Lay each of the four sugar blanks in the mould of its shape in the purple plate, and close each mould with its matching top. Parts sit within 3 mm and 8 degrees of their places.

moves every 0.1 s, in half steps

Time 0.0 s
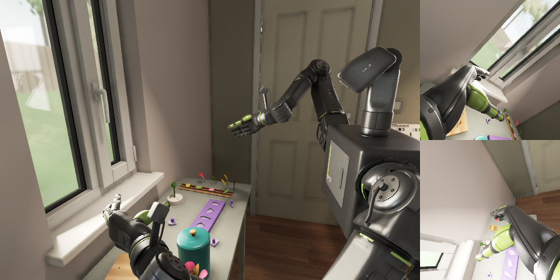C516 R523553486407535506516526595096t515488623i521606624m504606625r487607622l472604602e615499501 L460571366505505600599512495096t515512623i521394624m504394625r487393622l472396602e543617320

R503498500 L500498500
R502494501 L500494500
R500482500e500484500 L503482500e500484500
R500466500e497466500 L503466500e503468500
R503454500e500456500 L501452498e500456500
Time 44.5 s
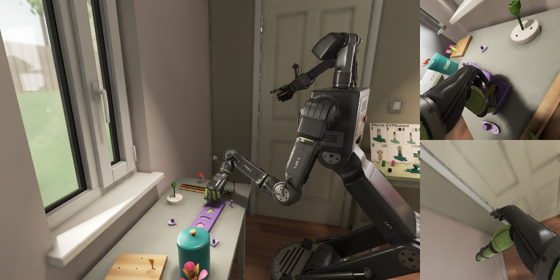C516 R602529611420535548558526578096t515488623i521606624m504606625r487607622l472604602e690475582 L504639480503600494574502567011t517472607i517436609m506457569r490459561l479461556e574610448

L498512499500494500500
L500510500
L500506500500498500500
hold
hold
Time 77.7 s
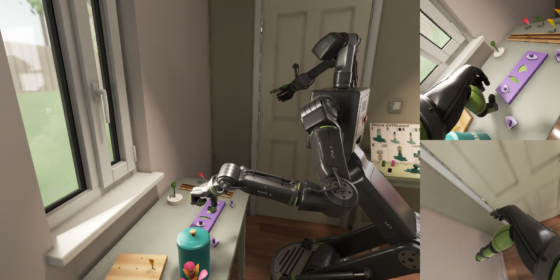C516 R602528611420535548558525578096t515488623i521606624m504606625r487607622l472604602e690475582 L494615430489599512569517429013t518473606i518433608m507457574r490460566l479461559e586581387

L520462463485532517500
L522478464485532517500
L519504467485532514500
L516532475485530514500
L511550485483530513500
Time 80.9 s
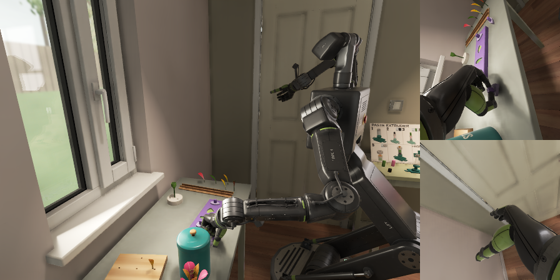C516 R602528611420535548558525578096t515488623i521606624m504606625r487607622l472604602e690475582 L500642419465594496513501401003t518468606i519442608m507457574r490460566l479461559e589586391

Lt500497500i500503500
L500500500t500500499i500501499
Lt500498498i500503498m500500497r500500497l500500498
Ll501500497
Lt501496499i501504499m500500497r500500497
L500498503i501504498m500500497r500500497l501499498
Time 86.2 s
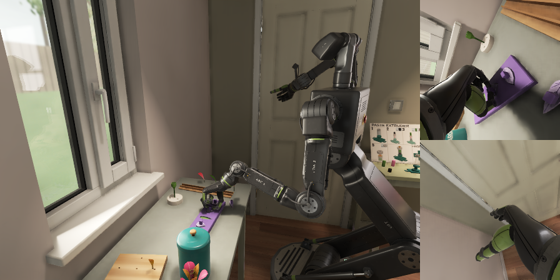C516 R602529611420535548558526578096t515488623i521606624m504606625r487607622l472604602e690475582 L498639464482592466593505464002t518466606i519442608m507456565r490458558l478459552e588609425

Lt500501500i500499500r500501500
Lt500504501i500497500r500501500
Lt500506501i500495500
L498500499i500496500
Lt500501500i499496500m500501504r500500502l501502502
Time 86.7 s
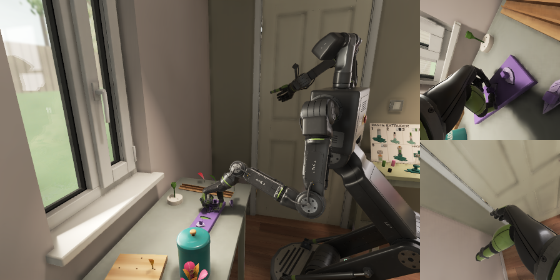C516 R602529611420535548558526578096t515488623i521606624m504606625r487607622l472604602e690475582 L498639464482592466593505464010t517472607i518437608m507456565r490459558l478459552e588609425

Lt500499499m500500506r500501506l501502503
Lm499500506l500501502
Lm499500505r500500504l500500502
Lr500500502l500500502
Lm500500502r500500502
Lr500500502l500500502
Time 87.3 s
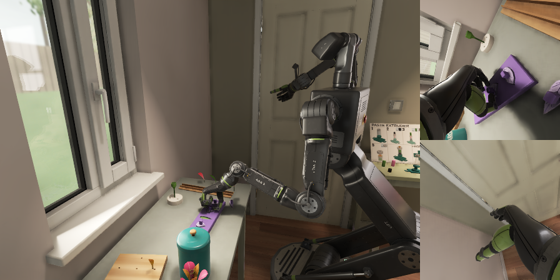C516 R602529611420535548558526578096t515488623i521606624m504606625r487607622l472604602e690475582 L498639464482592466593505464010t518471606i517435608m506457573r490460564l479460556e587609425

L500498500t500502500i500499499m500500501
L500490500l500500502
L502482501500502500500i500499500
L503468502501512498500
L506456502504522495500l501500501
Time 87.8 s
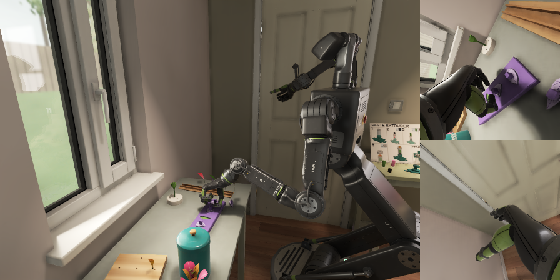C516 R602529611420535548558526578096t515488623i521606624m504606625r487607622l472604602e690475582 L498634465481593468591505458013t518473606i517434608m506457574r490460566l478461559e586608424

L511454505504530495500
L517460510502536494500
L524470515502536494500
L527480520504536495500
L531488522502536497500
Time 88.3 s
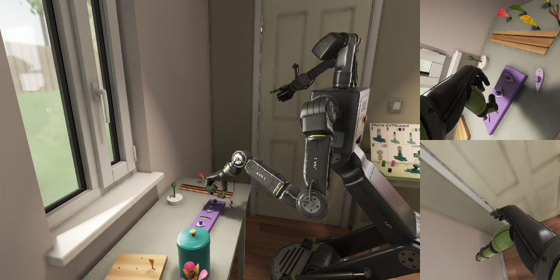C516 R602529611420535548558526578096t515488623i521606624m504606625r487607622l472604602e690475582 L504626469476594478572502431013t518473606i517434608m506457574r490460566l479461559e583602412

L531492522502534497500
L531496522502536497500
L529498521501536498500
L531500522500534500500
L532502521500536500500
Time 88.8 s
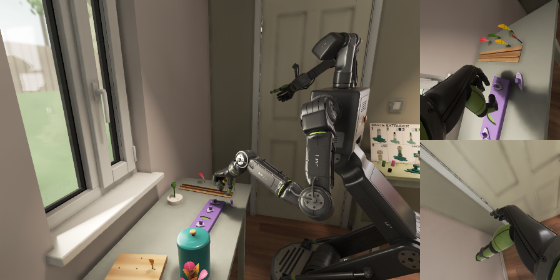C516 R602529611420535548558526578096t515488623i521606624m504606625r487607622l472604602e690475582 L512625476471595487545502411013t518473606i517434608m506457574r490460566l479461559e581596403

L531502522500536500500
L532506524500534500500
L531514522500534503500e495484484
L527522520500534503500e495486486
L521528515499528502500
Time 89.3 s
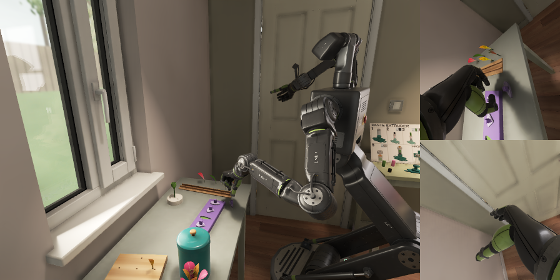C516 R602529611420535548558526578096t515488623i521606624m504606625r487607622l472604602e690475582 L520629482466594497513501401013t518473606i517434608m506457574r490460566l479461559e579590398

L511530508499520502500
L506526505
L503518502500504500500
L502508501
L500502500
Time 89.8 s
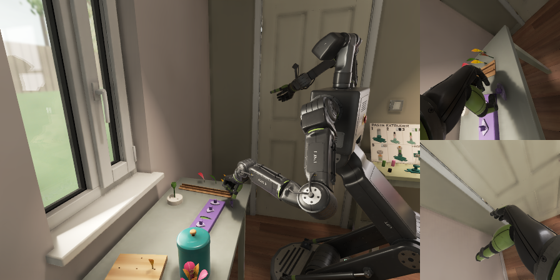C516 R602529611420535548558526578096t515488623i521606624m504606625r487607622l472604602e690475582 L521635483466594499506501400013t518473606i517434608m506457574r490460566l479461559e578590397

hold
hold
L499506502
L499514502
L499520502
L499524502
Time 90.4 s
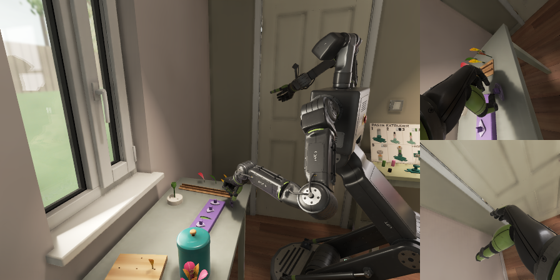C516 R602529611420535548558526578096t515488623i521606624m504606625r487607622l472604602e690475582 L521638483466594499506501400013t518473606i517434608m506457574r490460566l479461559e579590397

L499524502
L500520500502498501500
L500512500
L500504500500500500500
hold
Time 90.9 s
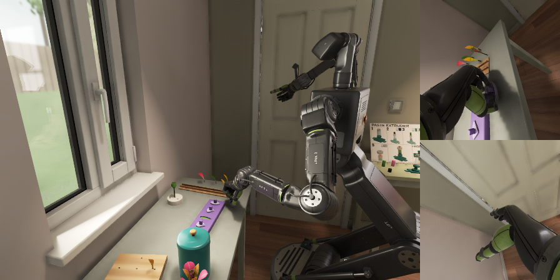C516 R602529611420535548558526578096t515488623i521606624m504606625r487607622l472604602e690475582 L521642483465594499507501400013t518473606i517434608m506457574r490460566l479461559e580592398

hold
Lt500495500i501505500
hold
Li500505500
Lt500498500i500505500
Li500505500
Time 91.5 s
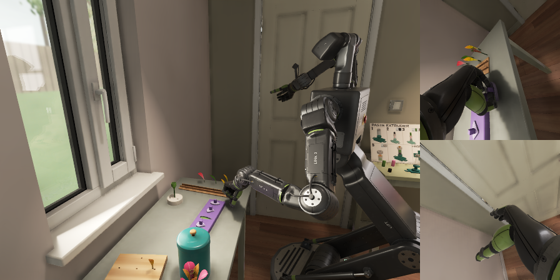C516 R602529611420535548558526578096t515488623i521606624m504606625r487607622l472604602e690475582 L521642483465594499507501400005t518468606i518439608m506457574r490460566l479461559e580592398

Lt500498500i501505500
Lt500497500i500501500
Lt500499499i500502498
Lt501498498i501504497m500500497r500500497l500500497
hold
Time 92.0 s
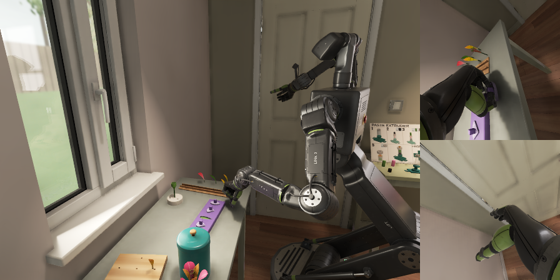C516 R602529611420535548558526578096t515488623i521606624m504606625r487607622l472604602e690475582 L521642483465594499507501400002t518467606i518442608m506457573r490460565l479461559e580591398

Lt500497499m500500497r500500497
Li500504499m500500497r500500497l500500498
Lm500500497l500500498
Lm500500497r500500497l500499498
hold
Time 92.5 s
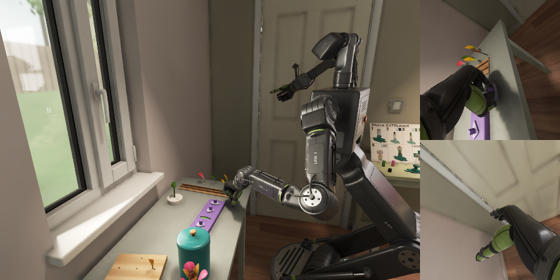C516 R602529611420535548558526578096t515488623i521606624m504606625r487607622l472604602e690475582 L521642483465594499507501400002t518466606i518443608m506457567r491460560l479460554e580591398

Li501504498m500500497r499499498l500499498
L499496502
L499488502500498500500
L497466498500490500500m500499499r500499499l500500499
L494448495500482497500
L488442489501472496500
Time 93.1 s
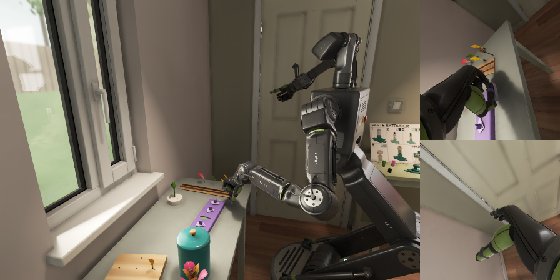C516 R602529611420535548558526578096t515488623i521606624m504606625r487607622l472604602e690475582 L520636482466594497514501401002t518466606i519443608m506456564r490458558l478459552e580592398

L482446484502466494500e514516515
L473458475502464494500e511518518
L468470469501464496500
L464482464500464497500
L463490463498464499500
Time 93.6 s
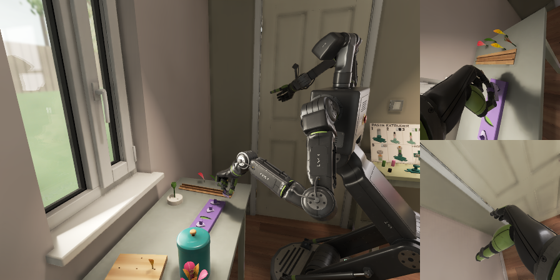C516 R602529611420535548558526578096t515488623i521606624m504606625r487607622l472604602e690475582 L513625474473596488546502411002t518466606i519443608m506456564r490458558l478459552e583596402

L464496464498462499500
L464498464497462500500
L463498463497464500500
L463500463497464500500
L464504461496464502500
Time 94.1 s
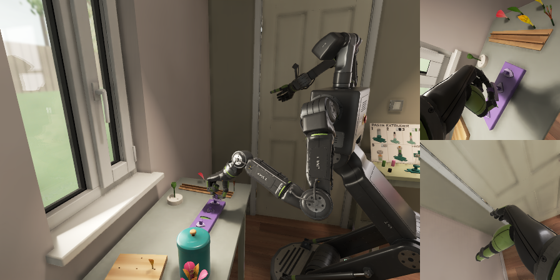C516 R602529611420535548558526578096t515488623i521606624m504606625r487607622l472604602e690475582 L504625463480596478574500433002t518466606i519443608m506456564r490458558l478459552e583600408

L461506462496464502500
L461512462495464504500
L464520464495466504500
L473532473496472505500
L483536483498480503500
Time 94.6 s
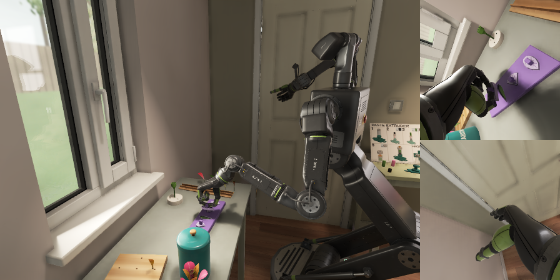C516 R602529611420535548558526578096t515488623i521606624m504606625r487607622l472604602e690475582 L494630453486594469592501460002t518466606i519443608m506456564r490458558l478459552e582604415

L492530491499490502500
L497520498499496502500
L500510500
hold
hold
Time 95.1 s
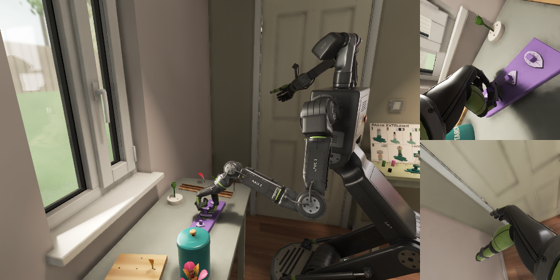C516 R602529611420535548558526578096t515488623i521606624m504606625r487607622l472604602e690475582 L493635452487594468594501465002t518466606i519443608m506456564r490458558l478459552e584605417

L502504501499500504500
L502508501500500507500
L502514501498498506500
L502516501
L502514501
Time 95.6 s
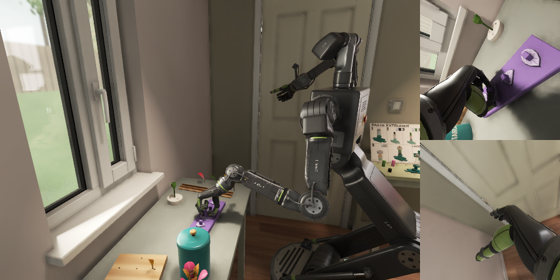C516 R602529611420535548558526578096t515488623i521606624m504606625r487607622l472604602e690475582 L493638452483593467594505466002t518466606i519443608m506456564r490458558l478459552e587606418

L500510500
L500504500502500501500
hold
L500502500
hold
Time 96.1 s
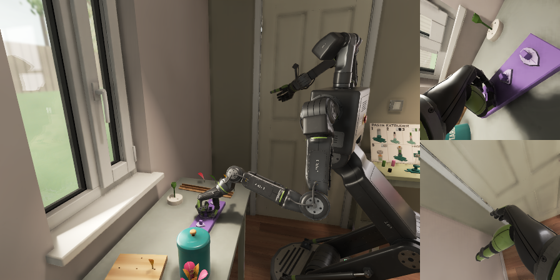C516 R602529611420535548558526578096t515488623i521606624m504606625r487607622l472604602e690475582 L493639452483593468594506466002t517466606i519443608m506456564r490458558l478459552e587606418

hold
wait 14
Lt502497499r500499499
hold
hold
hold
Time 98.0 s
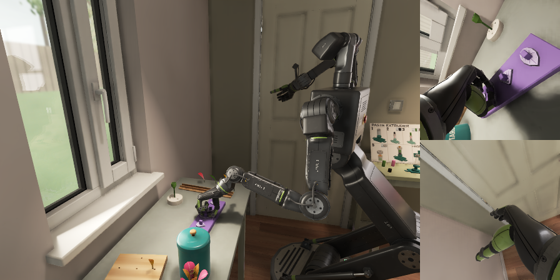C516 R602529611420535548558526578096t515488623i521606624m504606625r487607622l472604602e690475582 L493639452483593468594506466002t518466606i519443608m506456564r490458557l478459552e587606418

Lt500499500i500503499
Lt500499500i500501500
Lt500502500i500498500
Lt500505502i500496500
Lt500506501i500495500
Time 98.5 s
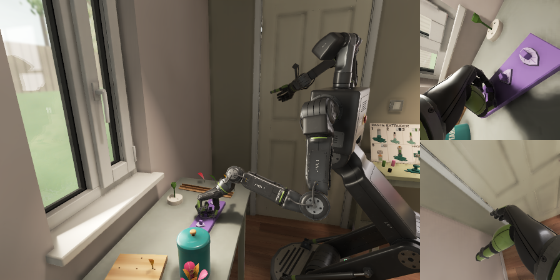C516 R602529611420535548558526578096t515488623i521606624m504606625r487607622l472604602e690475582 L493640452483593468594506466006t518469607i518440608m506456564r490457557l478459552e587606418

Lt500503500i499495500m500500502r500501501l500500501
Lt500501499
hold
Lt500499500m500501503r500501504l500500502
Lm500501505r500501504
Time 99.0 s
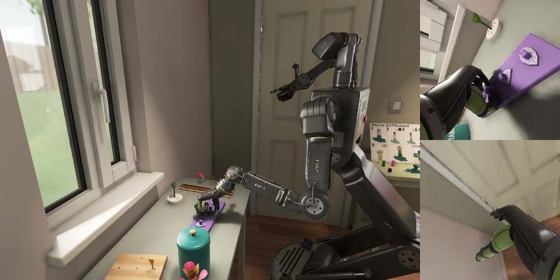C516 R602529611420535548558526578096t515488623i521606624m504606625r487607622l472604602e690475582 L493640452483593468594506466010t518471606i517435608m506456567r490459559l478459553e587606418

Lm500500506r500500504l501502503
Lr500499503l501502503
Lr500500502l501501504
L500496500m500500502r500500502l500500502
L500488500l500500502
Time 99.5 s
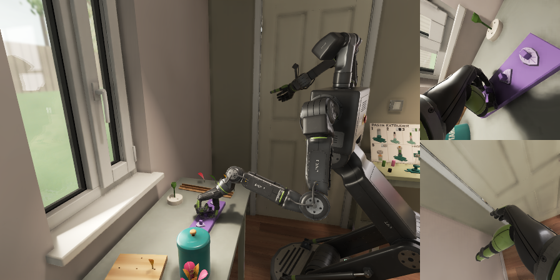C516 R602529611420535548558526578096t515488623i521606624m504606625r487607622l472604602e690475582 L493640452483593468594506466010t518471607i517435608m506456573r490459564l479461558e587606418

L502468504t499510500i499490499r500501501
L504440508t497515506i497480509r500501501
L513420517497500500500t498520514i496471517
L525416533t499527516i499472513
L536424549t499525509
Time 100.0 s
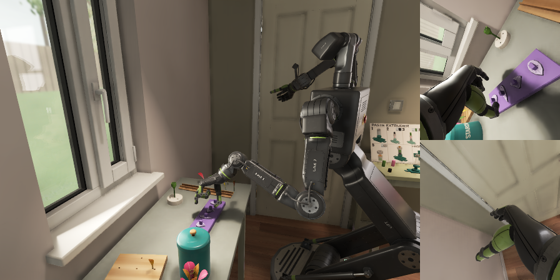C516 R602529611420535548558526578096t515488623i521606624m504606625r487607622l472604602e690475582 L496623456482593467594506466050t516494622i513403624m506456574r490460566l479461559e583606419

L543432559t501517502i502493500
L547446561498502499500t500507499i501497499
L545464558t500503499
L532480544500500500500
L515494521i500499500
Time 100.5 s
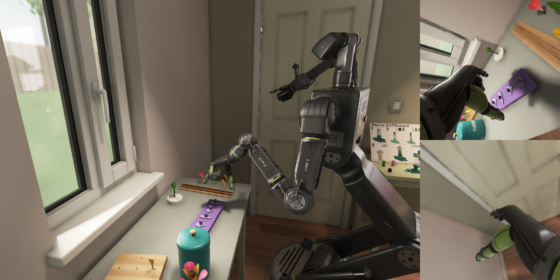C516 R602529611420535548558526578096t515488623i521606624m504606625r487607622l472604602e690475582 L508611471482592466594506465071t515512623i515395623m506456574r490460566l479461559e578608429

L504502505
L500504500
hold
hold
hold
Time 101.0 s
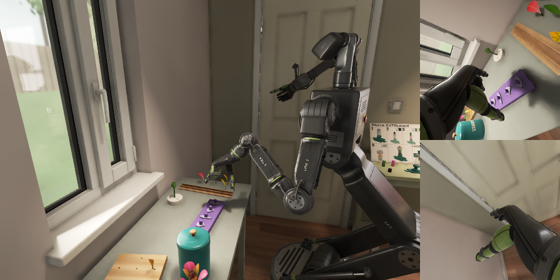C516 R602529611420535548558526578096t515488623i521606624m504606625r487607622l472604602e690475582 L508612471482592466594506465072t515512623i515394624m506456574r490460566l479461559e579609429

hold
hold
hold
hold
hold
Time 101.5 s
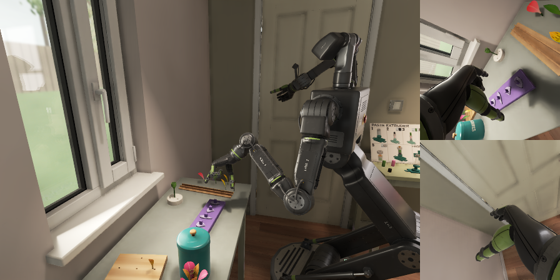C516 R602529611420535548558526578096t515488623i521606624m504606625r487607622l472604602e690475582 L508612471482592466594506465072t515512623i515394624m506456574r490460566l479461559e579609429

hold
hold
hold
hold
hold
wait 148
done
